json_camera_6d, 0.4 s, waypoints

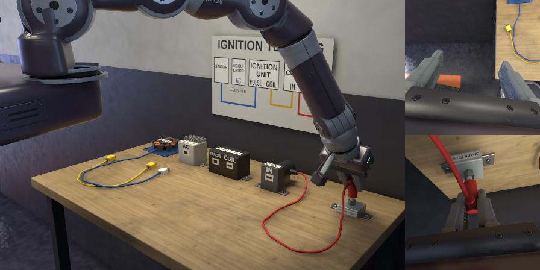R 350 110 905, 43 63 65, -73 -18 65, 20. L -553 -174 1111, 35 53 77, 65 46 -61, 94. Base. Camera 437, -1 -96 -28
{"right": {"position": [0.350, 0.110, 0.905], "rotation": [-0.530, 0.758, -0.381, -0.733, -0.184, 0.655], "gripper": 0.020}, "left": {"position": [-0.553, -0.174, 1.111], "rotation": [0.676, -0.713, 0.186, 0.649, 0.456, -0.609], "gripper": 0.094}, "base": [0.000, 0.000, 0.000]}

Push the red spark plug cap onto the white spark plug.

{"right": {"position": [0.348, 0.130, 0.910], "rotation": [-0.537, 0.748, -0.390, -0.732, -0.183, 0.656], "gripper": 0.000}, "left": {"position": [-0.554, -0.174, 1.111], "rotation": [0.677, -0.712, 0.187, 0.649, 0.457, -0.609], "gripper": 0.094}, "base": [0.000, 0.000, 0.000]}
